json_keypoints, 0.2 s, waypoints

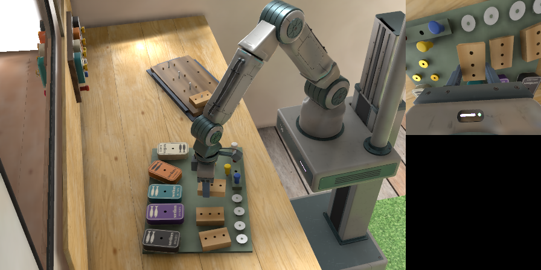R 520 189 67, 0 0 -100, 33 94 0, 51. Base. Camera 767 1180 1174, -17 -73 -66, -97 24 -1
{"arm": {"points": [520.3, 189.4, 186.9, 508.6, 155.5, 67.0, 532.1, 222.6, 66.8]}, "base": [0.0, 0.0, 0.000]}

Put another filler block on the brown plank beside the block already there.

{"arm": {"points": [515.4, 157.2, 226.9, 505.0, 124.2, 107.1, 525.2, 189.2, 106.8]}}
